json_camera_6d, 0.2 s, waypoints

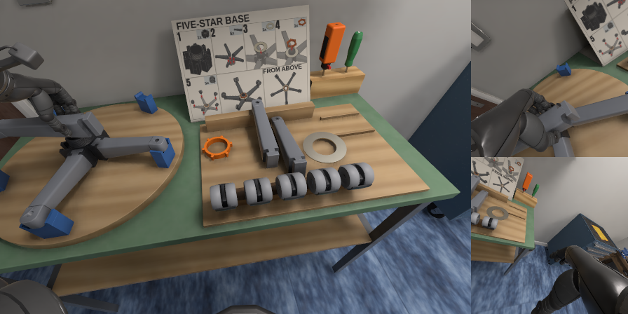R 436 88 117, 7 66 75, 37 -71 60, 96, tips 15 -12 123, 21 106 124, 4 106 125, -13 107 122, -28 104 102. L -380 -76 466, 9 67 73, 17 72 -68, 33, tips 15 -21 124, 20 -70 125, 4 -70 125, -12 -70 122, -27 -69 109. Base. Head 22 39. Camera 430, -7 -66 -74
{"right": {"position": [0.436, 0.088, 0.117], "rotation": [-0.928, -0.233, 0.290, 0.366, -0.714, 0.597], "gripper": 0.096, "thumb": [0.015, -0.012, 0.123], "index": [0.021, 0.106, 0.124], "middle": [0.004, 0.106, 0.125], "ring": [-0.013, 0.107, 0.122], "little": [-0.028, 0.104, 0.102]}, "left": {"position": [-0.380, -0.076, 0.466], "rotation": [0.982, -0.185, 0.049, 0.169, 0.716, -0.677], "gripper": 0.033, "thumb": [0.015, -0.021, 0.124], "index": [0.020, -0.070, 0.125], "middle": [0.004, -0.070, 0.125], "ring": [-0.012, -0.070, 0.122], "little": [-0.027, -0.069, 0.109]}, "base": [0.000, 0.000, 0.000], "head": [0.380, 0.676]}

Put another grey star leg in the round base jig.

{"right": {"position": [0.437, 0.088, 0.118], "rotation": [-0.929, -0.233, 0.288, 0.365, -0.709, 0.603], "gripper": 0.096, "thumb": [0.015, -0.012, 0.123], "index": [0.021, 0.106, 0.124], "middle": [0.004, 0.106, 0.125], "ring": [-0.013, 0.107, 0.122], "little": [-0.028, 0.104, 0.102]}, "left": {"position": [-0.485, -0.072, 0.466], "rotation": [0.914, -0.340, 0.220, 0.399, 0.664, -0.633], "gripper": 0.019, "thumb": [0.014, -0.051, 0.115], "index": [0.021, -0.054, 0.121], "middle": [0.004, -0.062, 0.123], "ring": [-0.012, -0.066, 0.122], "little": [-0.027, -0.067, 0.109]}, "base": [0.000, 0.000, -0.001], "head": [0.371, 0.672]}
